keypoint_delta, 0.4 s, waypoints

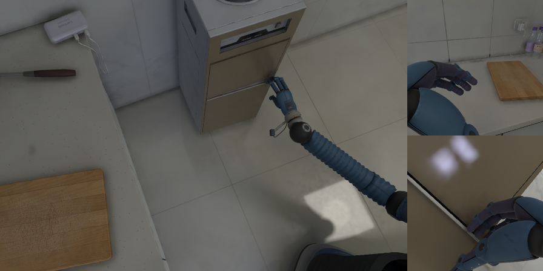R 347 1422 707, -27 63 73, -22 -78 59, 64, tips 15 3 143, 23 81 142, 6 83 142, -10 81 137. L 89 791 -62, -37 70 61, 90 11 42, 116, tips 15 27 139, 23 -111 142, 6 -111 142, -11 -112 137. Camera 1854, 4 94 33, 100 -4 0

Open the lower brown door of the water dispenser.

R495510494508495501518529487t500499500i498481497m500470492r500500500 L500500501499499501499499501
